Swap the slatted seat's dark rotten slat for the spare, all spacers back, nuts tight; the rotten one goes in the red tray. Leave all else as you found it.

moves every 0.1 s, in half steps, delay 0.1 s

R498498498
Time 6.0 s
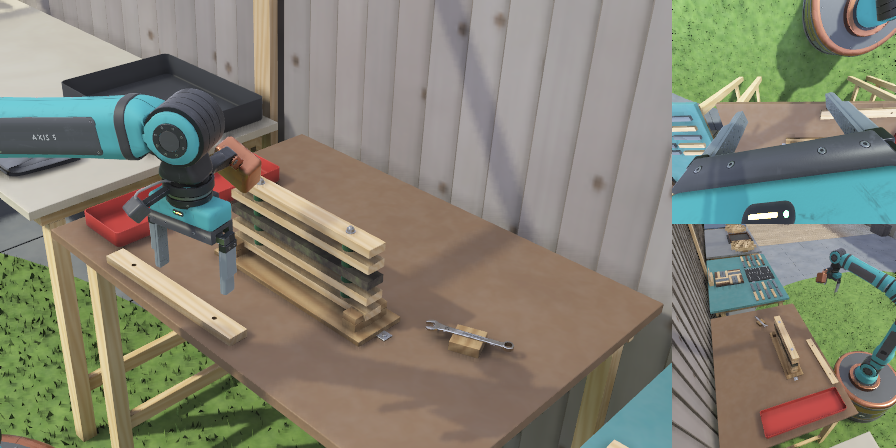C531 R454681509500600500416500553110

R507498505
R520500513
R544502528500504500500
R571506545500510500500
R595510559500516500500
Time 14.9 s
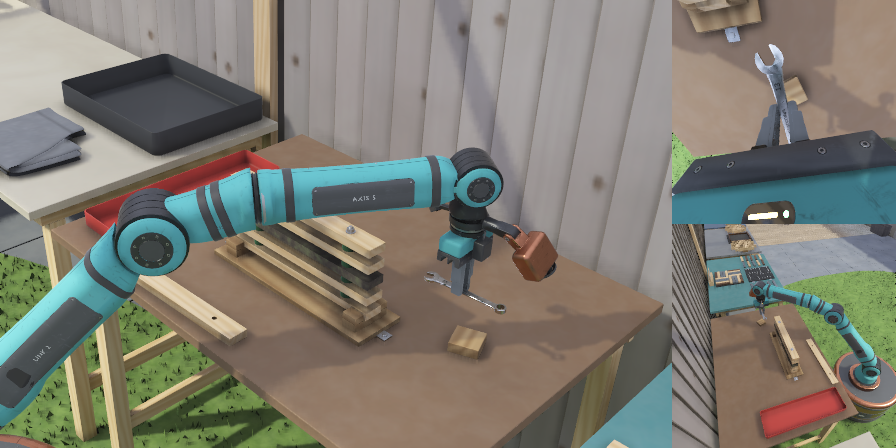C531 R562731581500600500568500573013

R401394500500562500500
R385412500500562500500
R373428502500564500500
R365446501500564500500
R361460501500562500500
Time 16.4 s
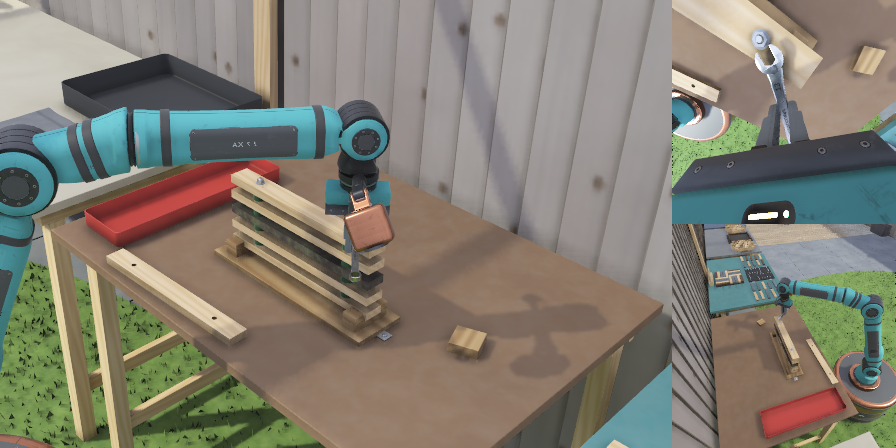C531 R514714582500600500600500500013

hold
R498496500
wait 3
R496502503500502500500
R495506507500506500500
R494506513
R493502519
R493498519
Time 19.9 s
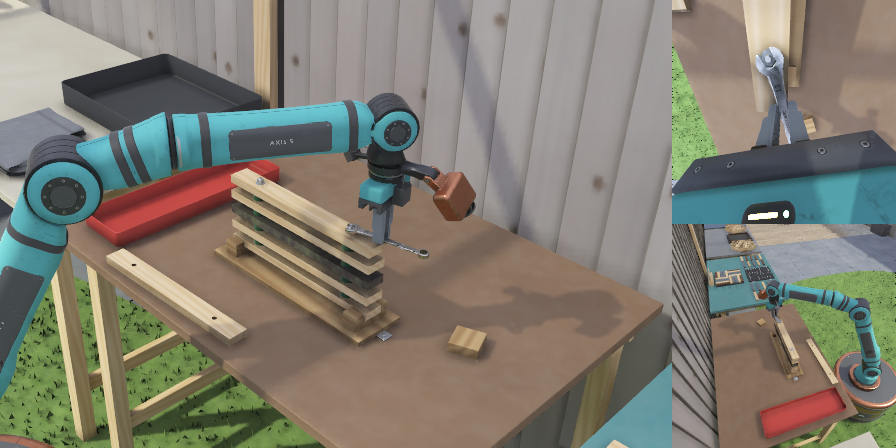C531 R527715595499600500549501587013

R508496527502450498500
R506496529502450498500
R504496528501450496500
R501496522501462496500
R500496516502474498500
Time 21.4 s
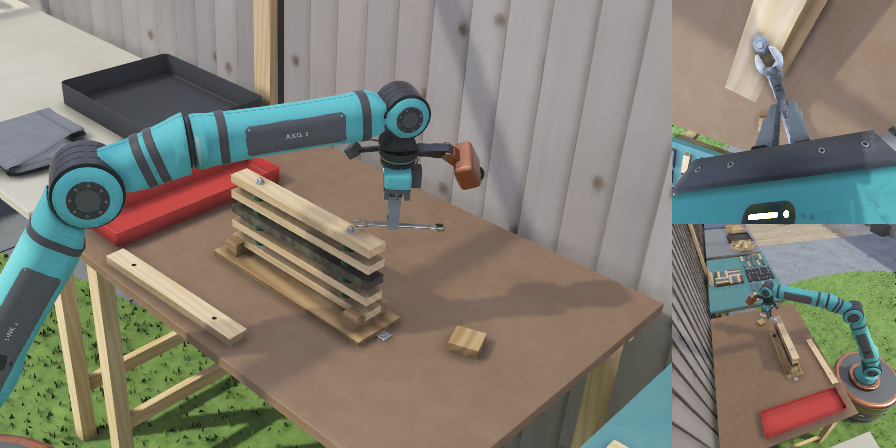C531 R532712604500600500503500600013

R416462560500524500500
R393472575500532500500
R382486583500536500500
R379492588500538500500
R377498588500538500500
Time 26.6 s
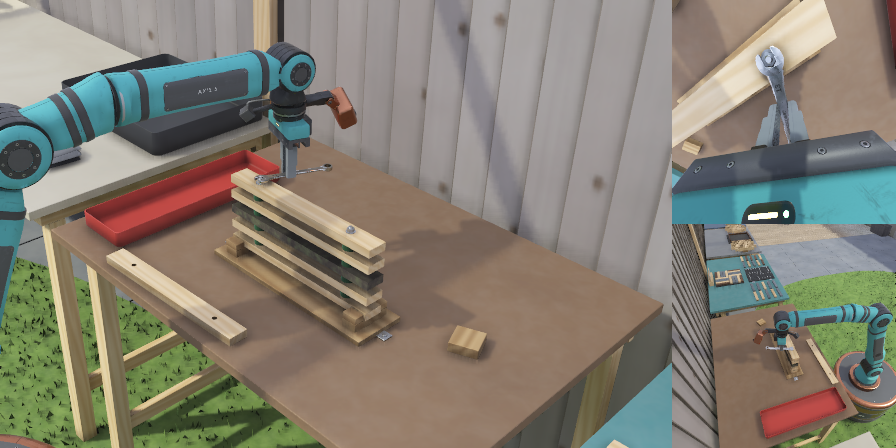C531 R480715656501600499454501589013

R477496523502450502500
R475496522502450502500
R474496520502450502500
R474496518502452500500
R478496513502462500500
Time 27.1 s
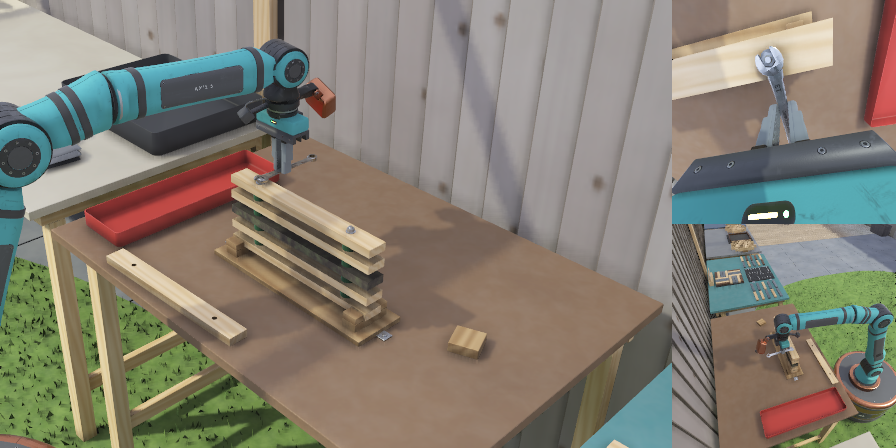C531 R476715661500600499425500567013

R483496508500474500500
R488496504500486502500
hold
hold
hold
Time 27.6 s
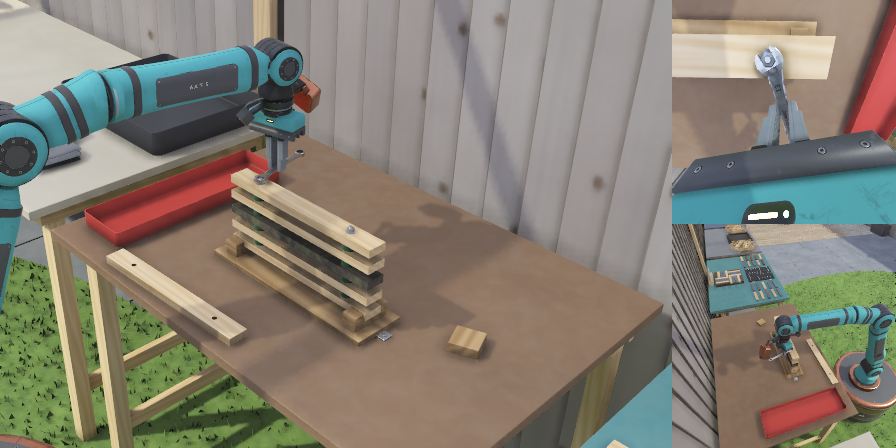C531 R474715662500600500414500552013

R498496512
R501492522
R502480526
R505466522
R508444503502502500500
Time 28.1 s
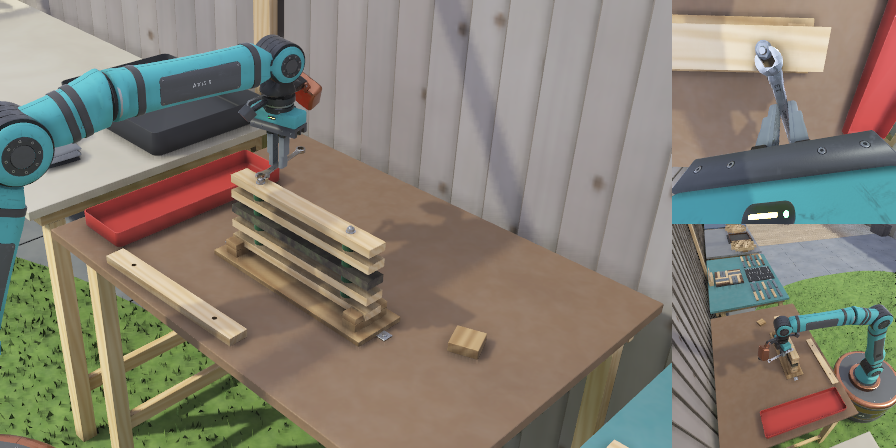C531 R475714665499600500414500551013

R520426483500506500500
R545420457500514500500
R568426436500522500500
R588444419500532500500
R598460408500538498500
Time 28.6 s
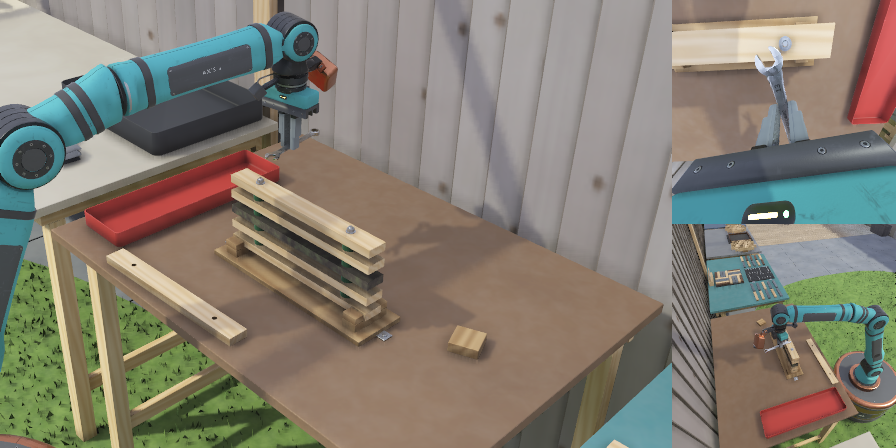C531 R483700659499600500419499558013

R602478405498540498500
R604488403498540498500
R604496403500542498500
R606500402500542500500
R604504403500542500500
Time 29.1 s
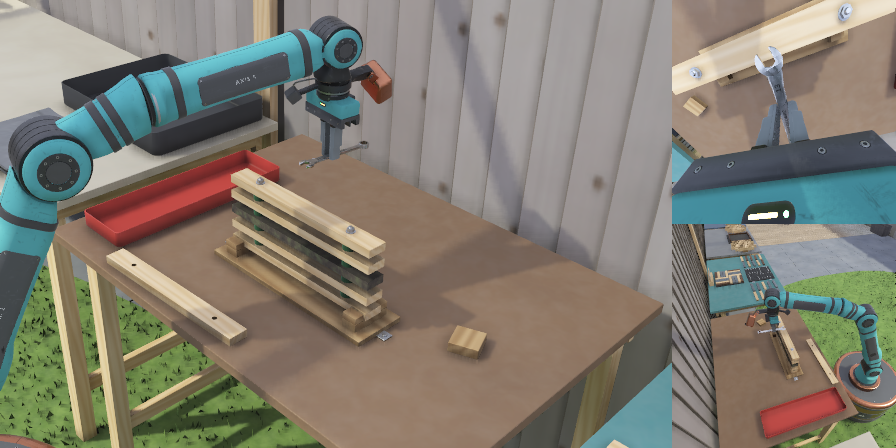C531 R506697637500600501442499581013

R604508403498542500500
R604514403498542498500
R604518403498542498500
R602524403500540498500
R600530405500540498500
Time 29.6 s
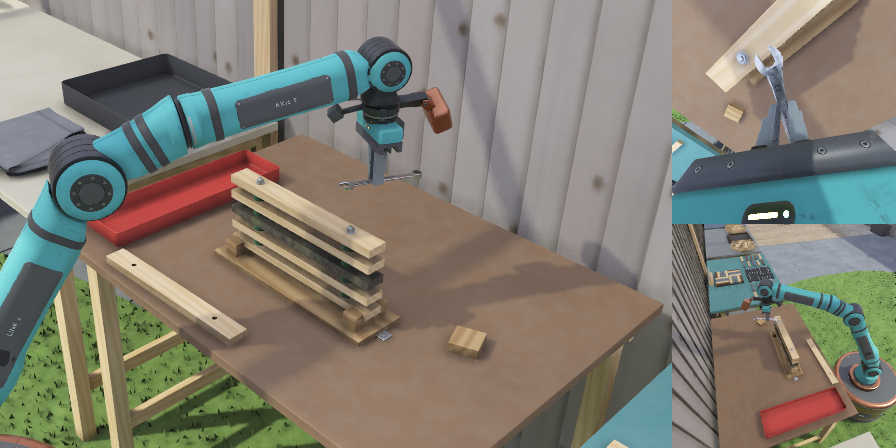C531 R528700617500600500469499595013

R598538408500540500500
R598544410498542500500
R596554410498542500500
R593564412498542498500
R584576420500542498500
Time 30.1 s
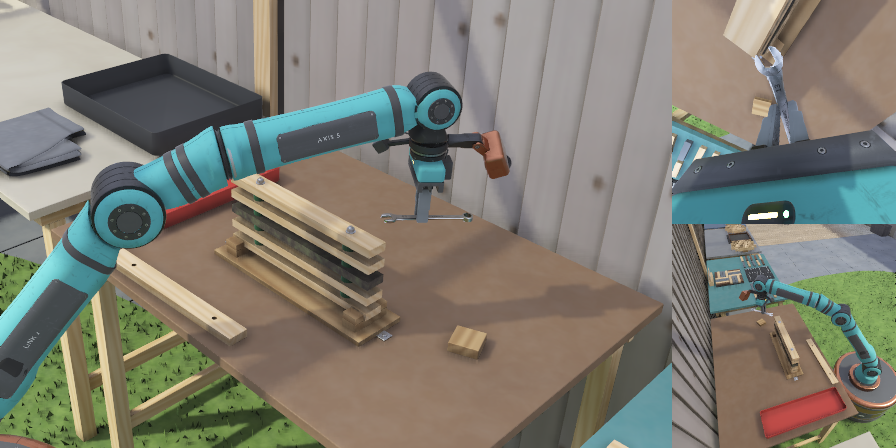C531 R547709600499600500495500600013

R578586424500540498500
R570598434500540500500
R560608441500540500500
R548620453500540500500
R537626462500536498500
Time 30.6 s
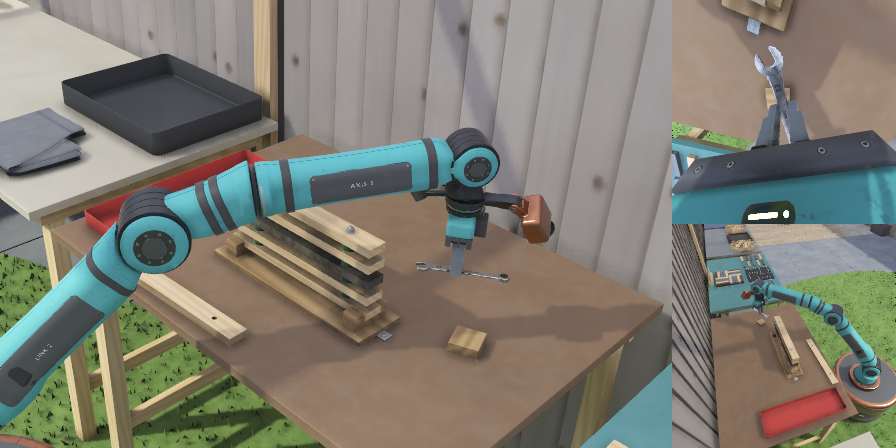C531 R563732584499600501527500596013

R525624474498528498500
R516616484498520498500
R507592491
R501566496500506500500
R498540498
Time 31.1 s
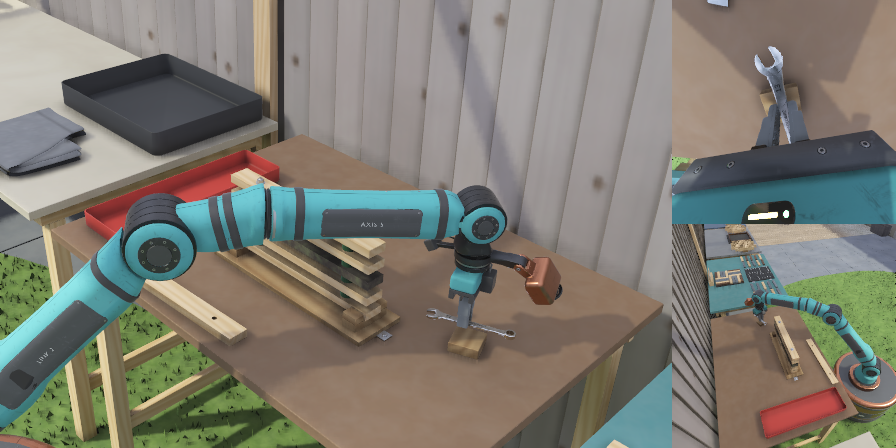C531 R567753581500600500540500592013

R496524499
R498512498
R498506498
R498502500
hold
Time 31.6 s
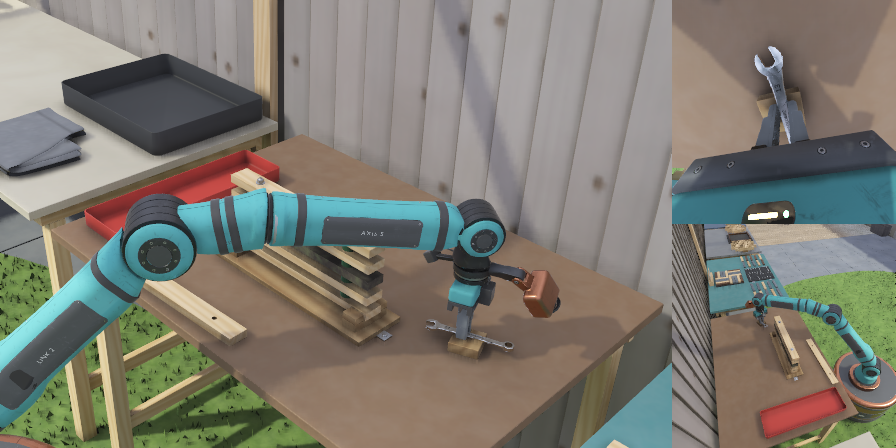C531 R567759581500600500541500591013

hold
hold
R498498498500500500516
hold
hold
hold
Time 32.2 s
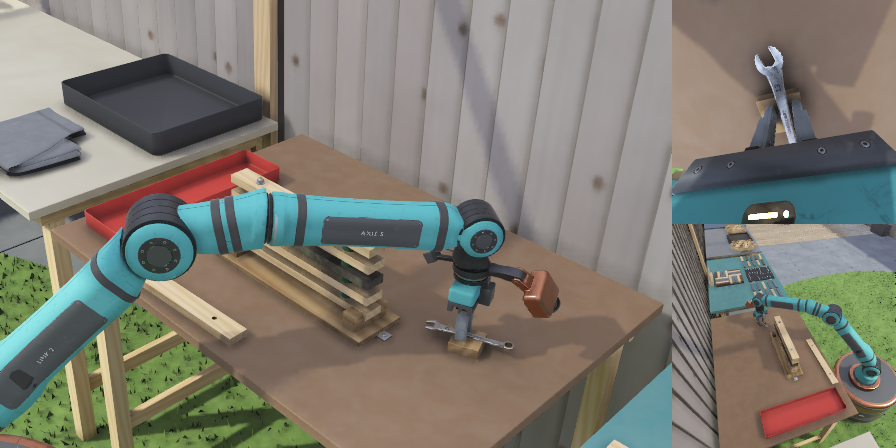C531 R567759581500600500541500591029

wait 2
R496480501
R496458501
R492420503500504500500
R484392504500510500500
R471370510500516500500
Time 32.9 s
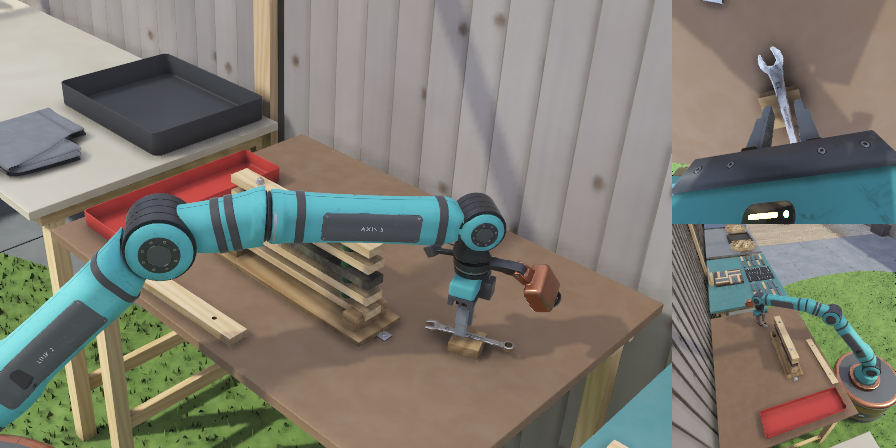C531 R567751581500600500542500591029

R456364514500520500500
R437368523500522500500
R419378529500524500496
R402390536500524500500
R388404540500524500500
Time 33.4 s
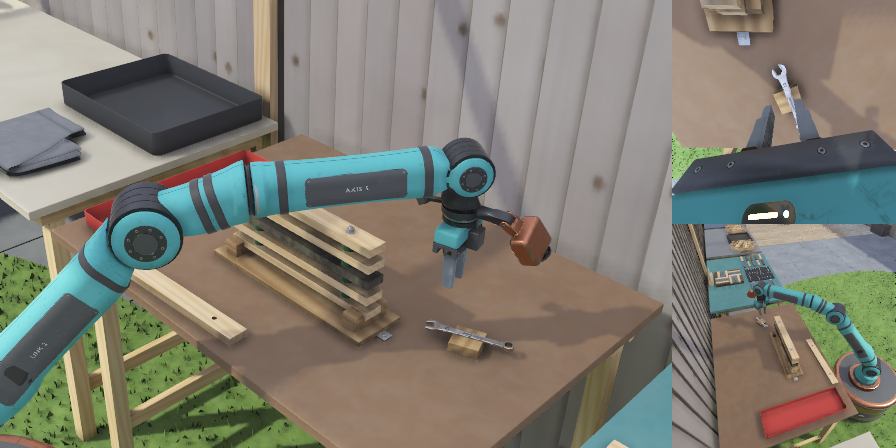C531 R558728585500600500554500584026

R379418543500524500500
R373430546500524500500
R367442549500524500500
R365456549500524500500
R369474547500522500500
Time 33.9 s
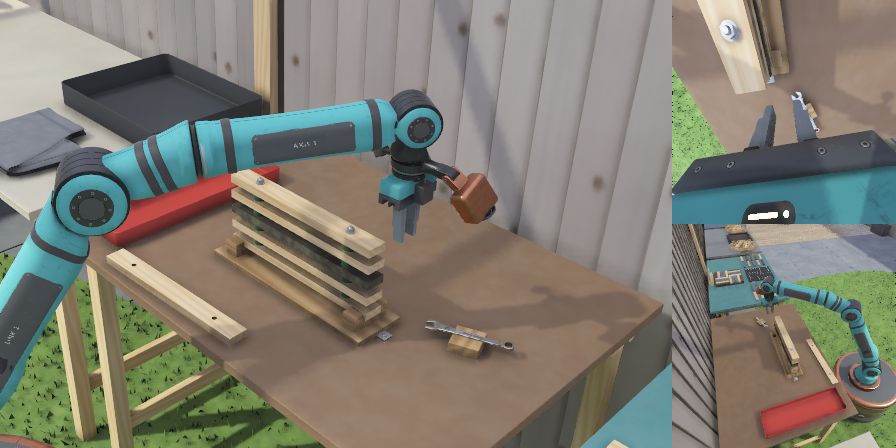C531 R531711595500600500569500572025

R381494543500518500500
R415514530
R450530517500506500500
R479532507
R492526503
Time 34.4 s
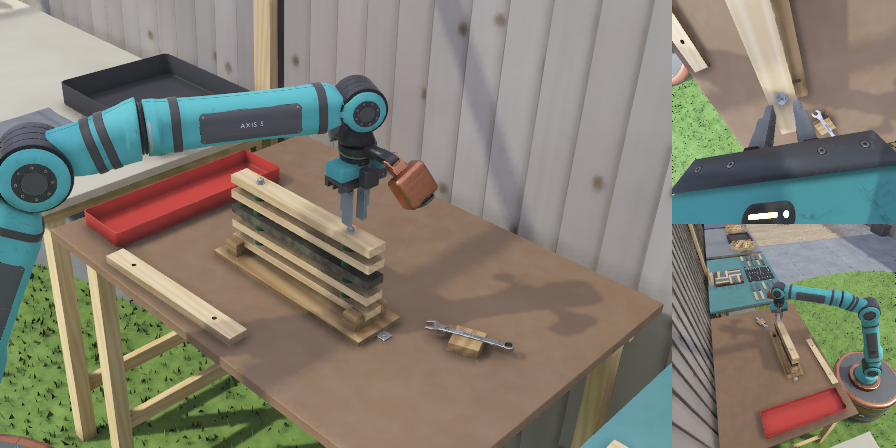C531 R513711602500600500576500565025

R496514501
R496508499
hold
hold
hold
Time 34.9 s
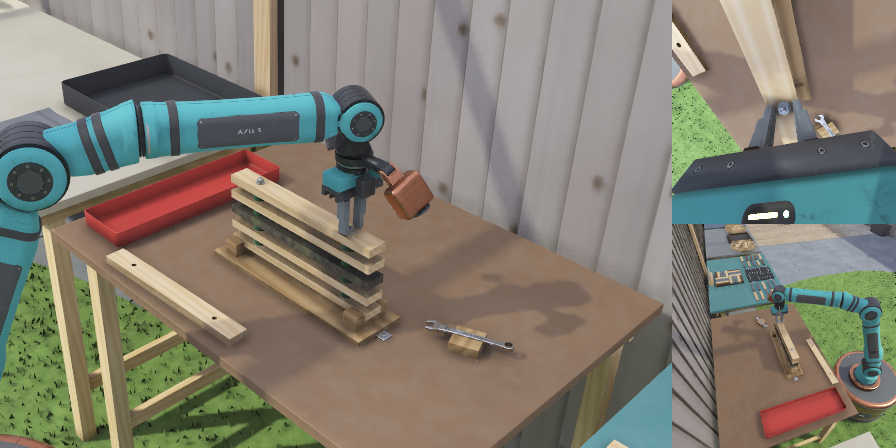C531 R512715603500600500576500565025

hold
R498496500500500500482
hold
hold
hold
R498496500502476500500
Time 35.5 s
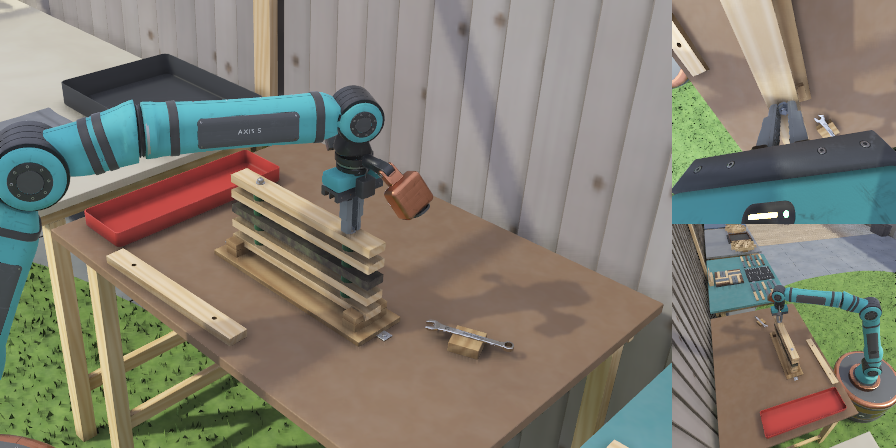C531 R512715602500600500576500565012

R498496500502432500500
R498496500502392500500
R498496500500368500500
R498496500500360500500
R498496500502356500500
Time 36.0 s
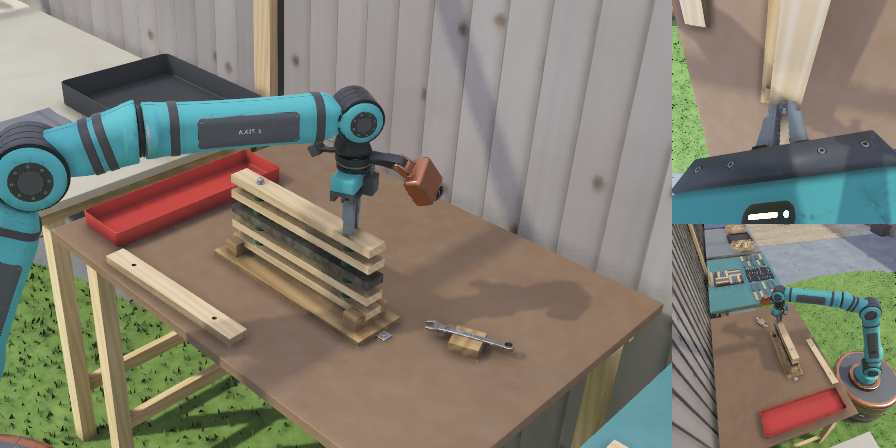C531 R512715602500600500528500596012

R498496500502356500500
R498496500502356500500
R498496500502358500500
R498496500502358500500
R498496500502358500500
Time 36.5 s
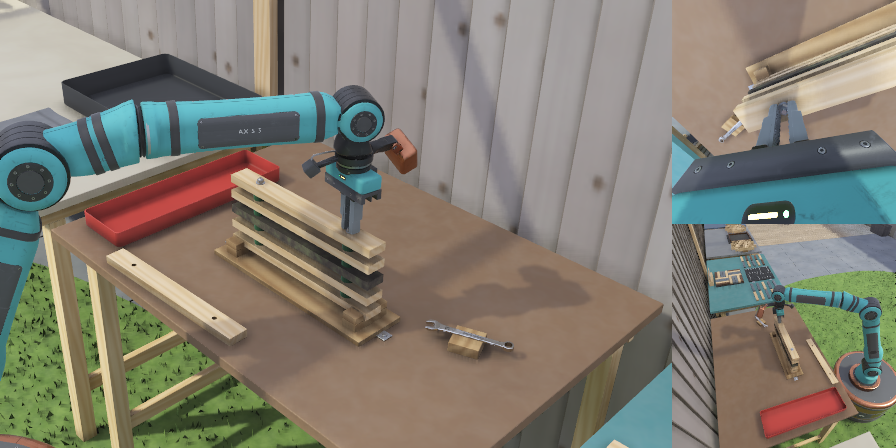C531 R512715602500600499433501574012

R498496500502356502500
R498496500502356502500
R498496500502356502500
R498496500502358502500
R498496500500358500500
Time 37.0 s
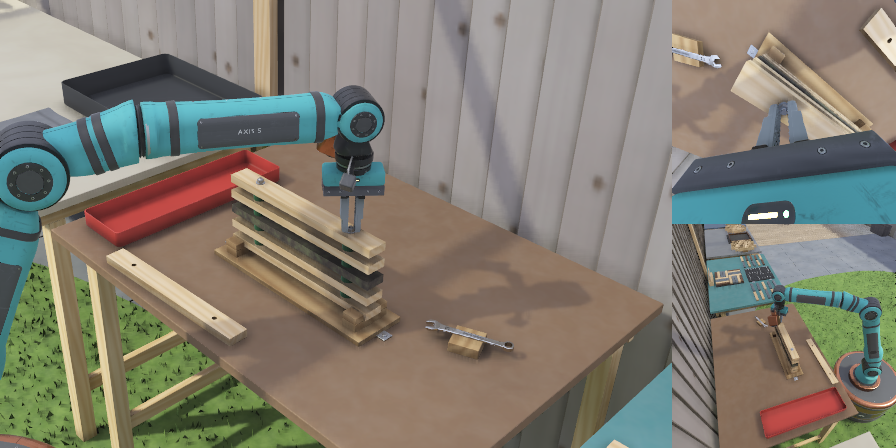C531 R512715602500600500402500481012

R498496500500358500500
R496496501500356500500
R496496501500374500500
R496496501500408500500
R496498501500446500510
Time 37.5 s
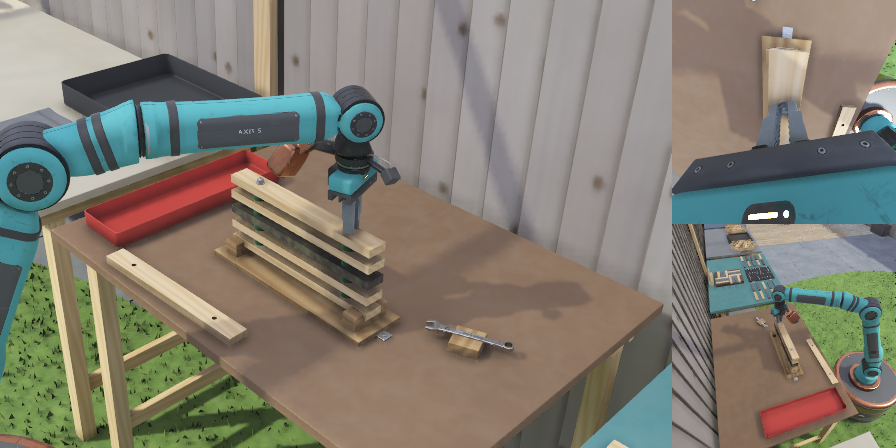C531 R512715602500600500466500406012

R496498501500474500509
hold
hold
R498496498500524500500
R498496498500566500500
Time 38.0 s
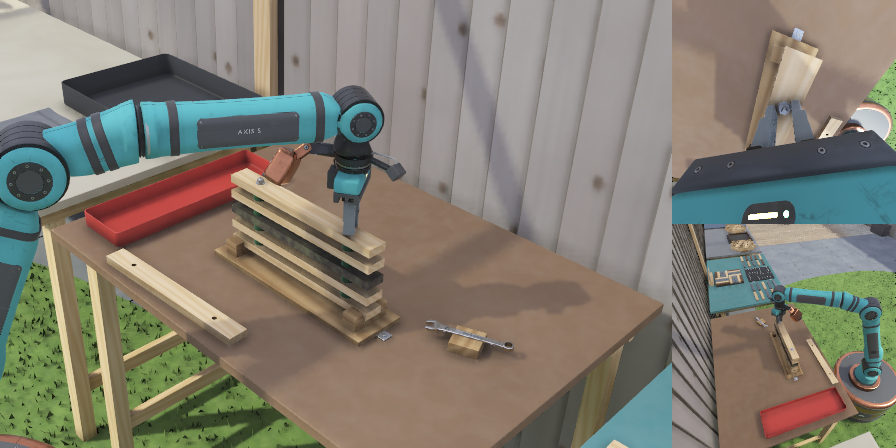C531 R512715603500600500475500403021

R498496500500606500500
R498496500500628500500
R498496500500636500500
R498496498500638500500
R496498499500638500500
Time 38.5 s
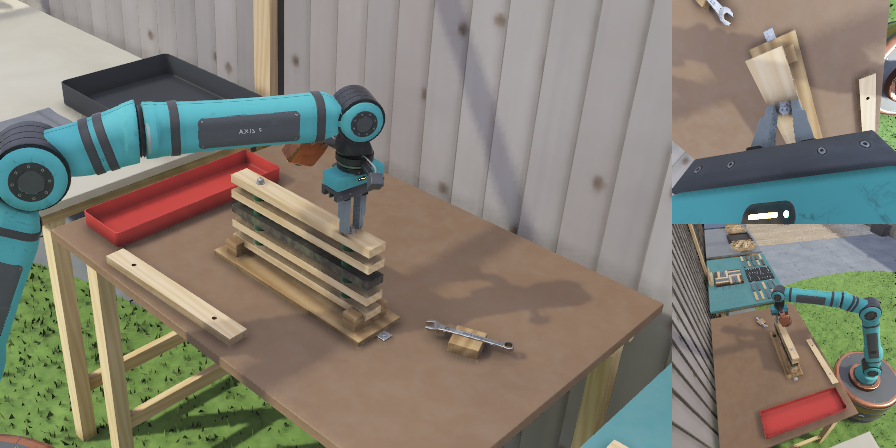C531 R512715603500600500416500446021

R496498499500638500500
R496498499500638498500
R498496498500638498500
R498496500500636498500
R498496500500636500500
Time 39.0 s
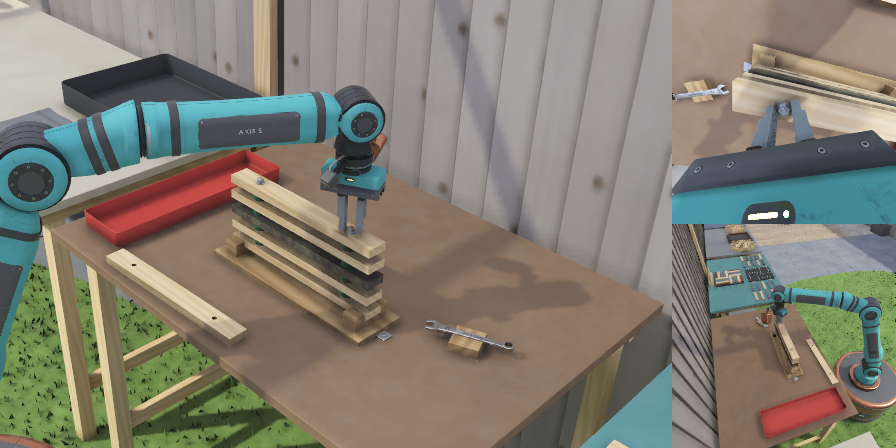C531 R512715602500600500409500541021

R498496500500636500500
R496496499500638498500
R496496499500638498500
R496496499500638498500
R498498500500638500500
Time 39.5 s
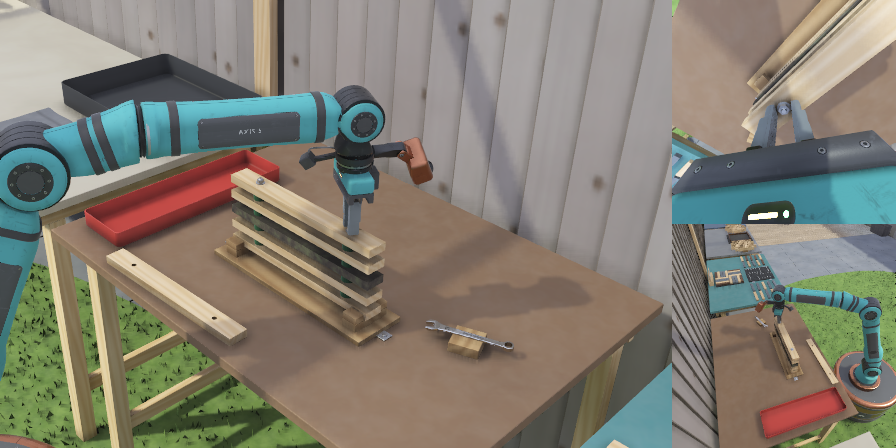C531 R512715602500600500494500600021

R498498500498638500500
R498498500498636500500
R498496500498636500500
R498496498500636500500
R498496498500638500500
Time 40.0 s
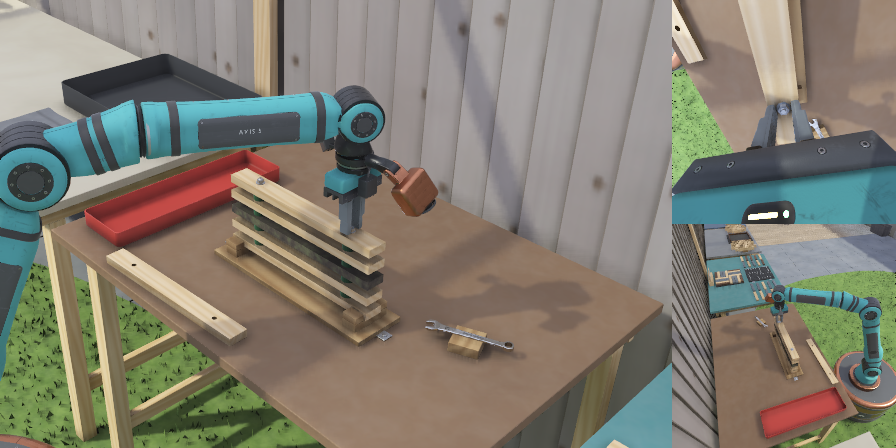C531 R512715603500600500573500568021

R496498499500638500500
R496498501498638500500
R498496500498638500500
R498496500498638500500
R498496498500620500500
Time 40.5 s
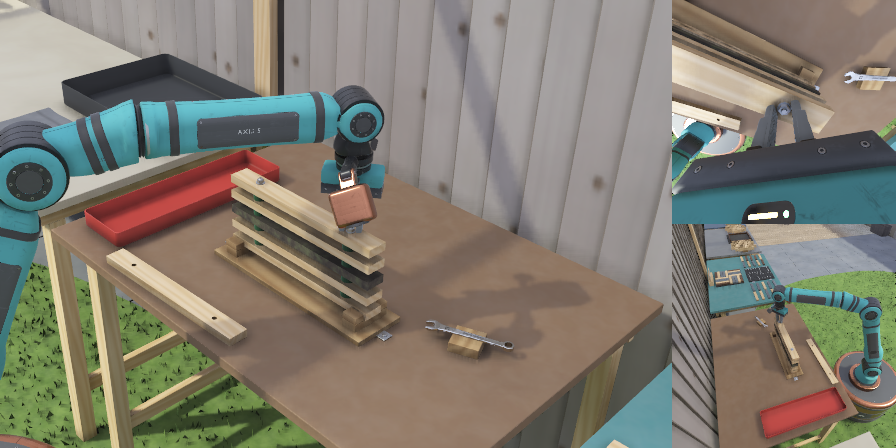C531 R512715603500600500594500466021

R498498498500588500500
R498496498500552500500
hold
hold
hold
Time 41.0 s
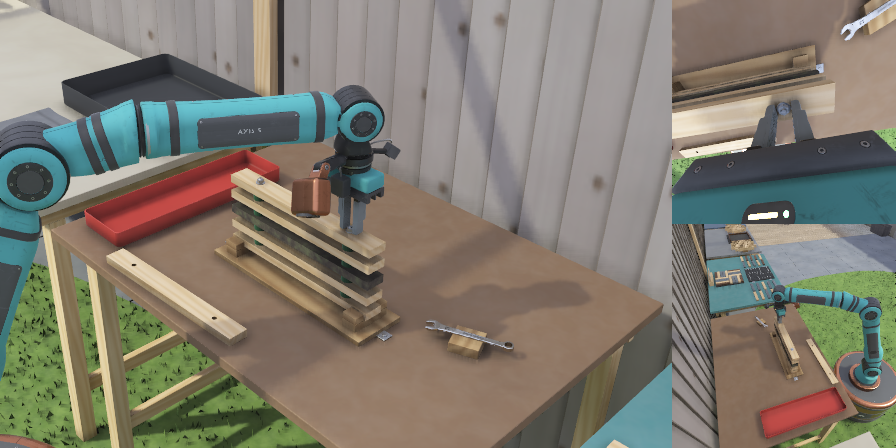C531 R513715602500600500573499431021

R496498501500500500486
hold
hold
hold
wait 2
R498498498500456500500
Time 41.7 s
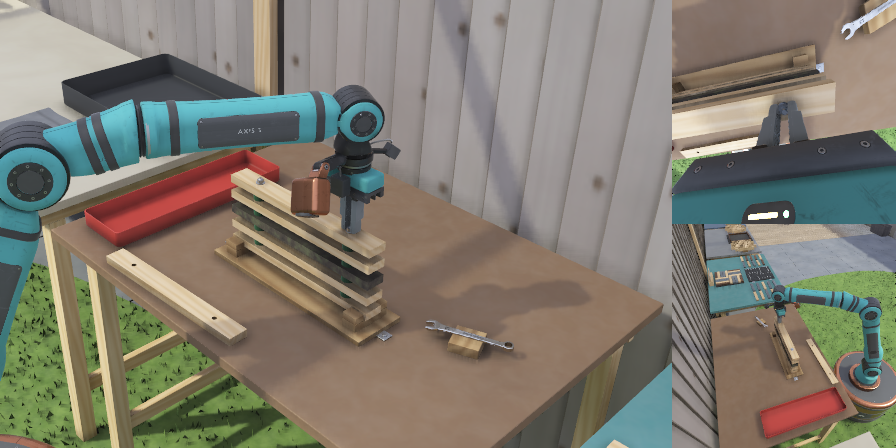C531 R512715603500600499573499431012

R498498498500412500500
R498498498500376500500
R498498498500366500500
R498498498500364500500
R498498498500364500500
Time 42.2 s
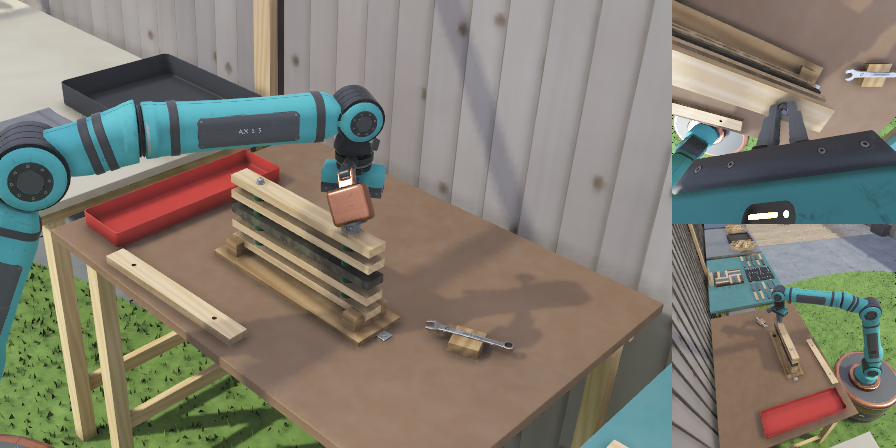C531 R512715603500600500600500492012

R498498500502364500500
R498498500502362500500
R498498500502362498500
R498498500502362498500
R498498500502362498500
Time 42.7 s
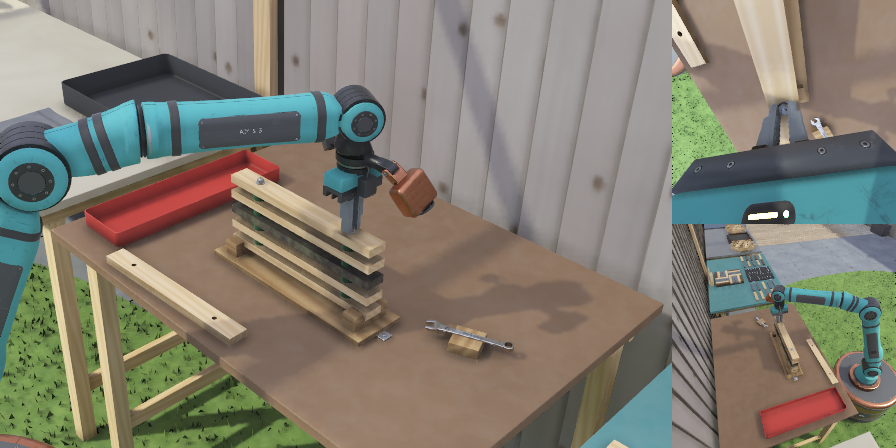C531 R512715602499600500562501578012

R498498500502362500500
R498498500502362500500
R498498500502364500500
R498498500502364500500
R498498500502364500500
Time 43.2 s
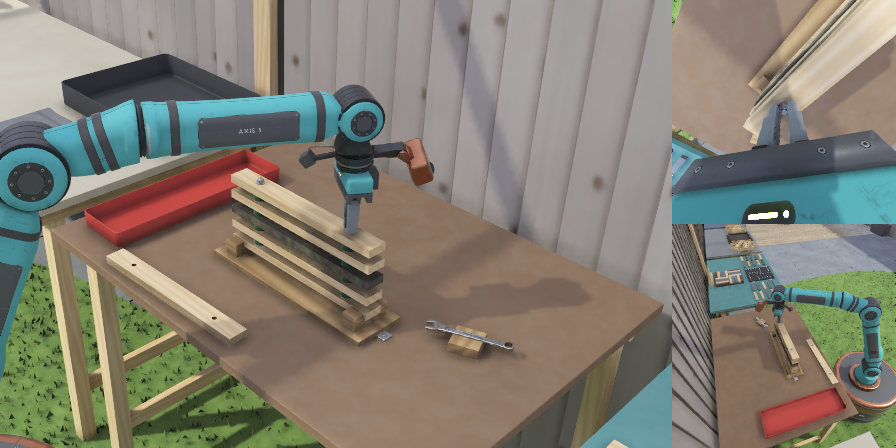C531 R512715602500600499469501595012

R498498500502362500500
R498498500502362500500
R498498500502362500500
R498498500502362502500
R498498500502362502500
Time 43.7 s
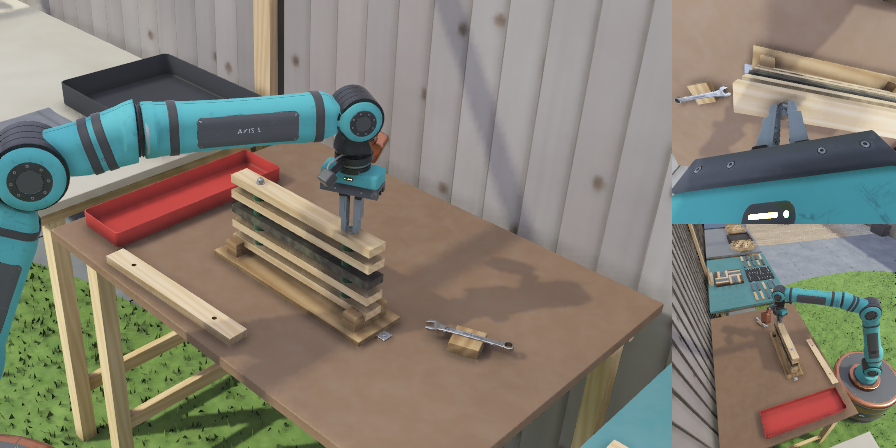C531 R512715602500600499404500526012

R498498500500362502500
R498498500500362500500
R498498500500364500500
R498498500500364500500
R498498500500368500500
